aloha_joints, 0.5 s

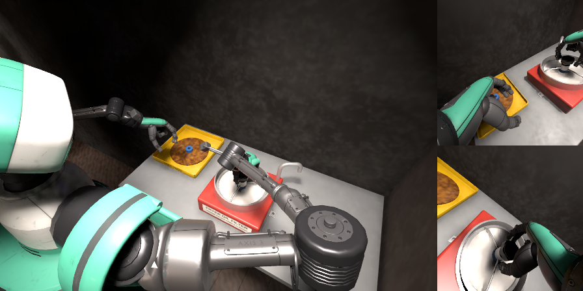R joints 111 67 -123 127 48 -60 77, 451 -221 159, 0 -2 -100, 100 -4 0, 55, tips 15 12 124, 24 81 125, 6 82 125, -10 41 64, -22 40 57. L joints 54 63 -58 129 61 -56 58, 418 81 206, -11 -40 -91, -97 25 0, 51, tips 15 -14 125, 23 -80 126, 7 -80 125, -10 -40 66, -21 -39 60. Torso joints 324. Base. Camera -40 -416 804, 63 37 -69, 48 -87 -2
[0.950, 1.098, -1.021, 2.258, 1.060, -0.984, 1.012, 0.53, 0.015, -0.014, 0.125, 0.023, -0.080, 0.126, 0.007, -0.080, 0.125, -0.010, -0.040, 0.066, -0.021, -0.039, 0.060, 1.933, 1.172, -2.142, 2.220, 0.834, -1.048, 1.335, 0.57, 0.015, 0.012, 0.124, 0.024, 0.081, 0.125, 0.006, 0.082, 0.125, -0.010, 0.041, 0.064, -0.022, 0.040, 0.057, 0.324, 0.000, 0.000, 0.000]

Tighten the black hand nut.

[0.948, 1.095, -1.015, 2.257, 1.060, -0.989, 1.010, 0.54, 0.015, -0.014, 0.125, 0.023, -0.080, 0.126, 0.007, -0.080, 0.125, -0.010, -0.040, 0.066, -0.021, -0.039, 0.060, 2.003, 1.276, -2.209, 2.050, 1.534, -0.639, 0.002, 0.57, 0.015, 0.012, 0.124, 0.024, 0.082, 0.125, 0.007, 0.082, 0.125, -0.010, 0.040, 0.066, -0.021, 0.039, 0.060, 0.324, 0.000, 0.000, 0.000]
